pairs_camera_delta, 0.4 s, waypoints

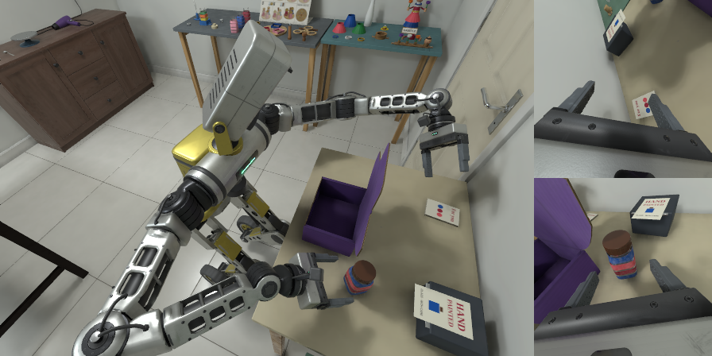R 178 248 593, 89 16 42, 17 75 -64, 90. L 508 -21 690, -1 99 -14, -24 13 96, 95. Base. Camera 1502, -5 -65 -76

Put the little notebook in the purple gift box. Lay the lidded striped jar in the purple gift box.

R: position x=+0 y=+0 z=+0 | L: position x=+5 y=+21 z=+16 rotation rx=+20.4 ry=+20.9 rz=-5.9
